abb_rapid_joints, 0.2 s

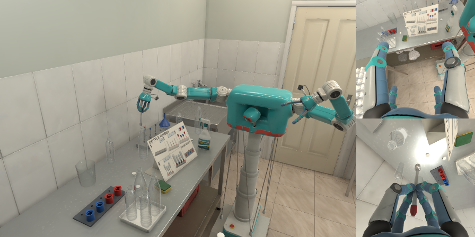R joints 61 74 -17 49 57 -100 -33, 504 -692 430, 29 -18 -94, 94 22 24, 4, tips 0 -10 122, 10 0 121, 0 8 122, -8 0 122. L joints 74 62 -21 87 -60 96 -92, 457 227 577, 7 -74 -67, -85 -39 34, 126, tips 0 73 123, 73 0 123, 0 -73 123, -73 0 123. Torso joints 607. Base. Camera 1801 262 1041, -82 -42 -39, -46 89 1
T_ROB_R: MoveAbsJ [61.4,74.3,-17.1,49.3,57.3,-99.7,-32.8], vmax, fine, tool0;
T_ROB_R: g_MoveTo 4.1;
T_ROB_R: Set_thumb [0.0,-9.8,122.2];
T_ROB_R: Set_index [9.9,0.0,121.3];
T_ROB_R: Set_middle [0.0,7.7,121.6];
T_ROB_R: Set_ring [-8.5,0.0,122.1];
T_ROB_L: MoveAbsJ [73.5,62.2,-20.9,87.5,-59.6,95.7,-92.3], vmax, fine, tool0;
T_ROB_L: g_MoveTo 126.1;
T_ROB_L: Set_thumb [0.0,72.7,123.1];
T_ROB_L: Set_index [72.8,0.0,123.1];
T_ROB_L: Set_middle [0.0,-72.8,123.1];
T_ROB_L: Set_ring [-72.8,0.0,123.1];
Set_torso [607.5];
Set_base [0.0,0.0,0.0];

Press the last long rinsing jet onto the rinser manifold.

T_ROB_R: MoveAbsJ [61.9,74.0,-17.4,48.7,57.0,-99.6,-33.0], vmax, fine, tool0;
T_ROB_R: g_MoveTo 0.0;
T_ROB_R: Set_thumb [0.0,-4.9,119.5];
T_ROB_R: Set_index [4.6,0.0,118.5];
T_ROB_R: Set_middle [1.0,0.7,118.4];
T_ROB_R: Set_ring [-5.0,0.0,120.0];
T_ROB_L: MoveAbsJ [73.6,62.0,-21.1,87.1,-59.8,95.8,-92.6], vmax, fine, tool0;
Set_base [-58.9,0.0,0.0];
